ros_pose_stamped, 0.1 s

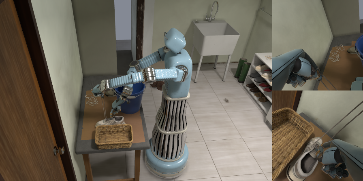R 505 131 144, -40 0 -91, 91 -5 -40, 0, tips 34 119 86, 32 167 127, 6 63 69, -9 58 63, -21 58 57. L 632 151 359, -25 -4 -97, -66 74 14, 0, tips 16 -84 125, 19 -93 128, 6 -70 80, -10 -65 57, -22 -62 51. Camera 526 1556 1477, -9 -79 -61, -99 10 1
right_pose: {position: {x: 0.5046, y: 0.1312, z: 0.1443}, orientation: {x: -0.710, y: -0.674, z: 0.148, w: 0.144}}
right_gripper: {position: 0.0000}
right_thumb: {thumb_x: 0.0344, thumb_y: 0.1190, thumb_z: 0.0861}
right_index: {index_x: 0.0321, index_y: 0.1673, index_z: 0.1272}
right_middle: {middle_x: 0.0061, middle_y: 0.0628, middle_z: 0.0685}
right_ring: {ring_x: -0.0090, ring_y: 0.0584, ring_z: 0.0630}
right_little: {little_x: -0.0215, little_y: 0.0576, little_z: 0.0571}
left_pose: {position: {x: 0.6324, y: 0.1515, z: 0.3594}, orientation: {x: 0.363, y: -0.923, z: -0.027, w: 0.122}}
left_gripper: {position: 0.0000}
left_thumb: {thumb_x: 0.0159, thumb_y: -0.0845, thumb_z: 0.1245}
left_index: {index_x: 0.0185, index_y: -0.0929, index_z: 0.1282}
left_middle: {middle_x: 0.0062, middle_y: -0.0702, middle_z: 0.0802}
left_ring: {ring_x: -0.0100, ring_y: -0.0650, ring_z: 0.0574}
left_little: {little_x: -0.0220, little_y: -0.0624, little_z: 0.0507}

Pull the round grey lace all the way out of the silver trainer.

right_pose: {position: {x: 0.4945, y: 0.1314, z: 0.1470}, orientation: {x: -0.710, y: -0.673, z: 0.150, w: 0.144}}
right_thumb: {thumb_x: 0.0348, thumb_y: 0.1193, thumb_z: 0.0865}
right_index: {index_x: 0.0320, index_y: 0.1673, index_z: 0.1273}
right_middle: {middle_x: 0.0061, middle_y: 0.0629, middle_z: 0.0685}
right_ring: {ring_x: -0.0092, ring_y: 0.0583, ring_z: 0.0633}
right_little: {little_x: -0.0211, little_y: 0.0576, little_z: 0.0568}
left_pose: {position: {x: 0.6324, y: 0.1515, z: 0.3596}, orientation: {x: 0.363, y: -0.923, z: -0.027, w: 0.122}}
left_thumb: {thumb_x: 0.0186, thumb_y: -0.1045, thumb_z: 0.1147}
left_index: {index_x: 0.0224, index_y: -0.0713, index_z: 0.1186}
left_middle: {middle_x: 0.0068, middle_y: -0.0696, middle_z: 0.0765}
left_ring: {ring_x: -0.0104, ring_y: -0.0654, ring_z: 0.0573}
left_little: {little_x: -0.0208, little_y: -0.0621, little_z: 0.0512}
